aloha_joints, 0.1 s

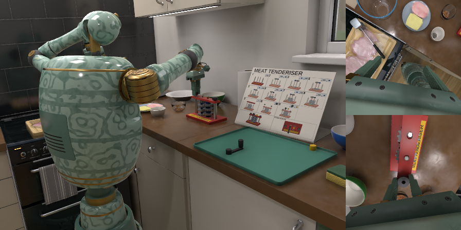R joints 109 -2 -106 33 -105 110 -94, 631 -68 133, 0 0 -100, -100 -2 0, 29. L joints 166 77 -116 131 159 -127 99, 336 330 284, 29 0 -96, 0 -100 0, 110. Torso joints 319. Base. Camera -626 -937 446, 74 61 -27, 62 -78 -6
[2.898, 1.345, -2.019, 2.282, 2.777, -2.212, 1.720, 1.00, 1.898, -0.033, -1.857, 0.574, -1.839, 1.917, -1.634, 0.26, 0.319, 0.000, 0.000, 0.000]

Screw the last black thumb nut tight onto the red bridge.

[2.897, 1.345, -2.019, 2.281, 2.777, -2.211, 1.719, 1.00, 1.894, -0.024, -1.839, 0.594, -1.858, 1.916, -1.137, 0.17, 0.319, 0.000, 0.000, 0.000]
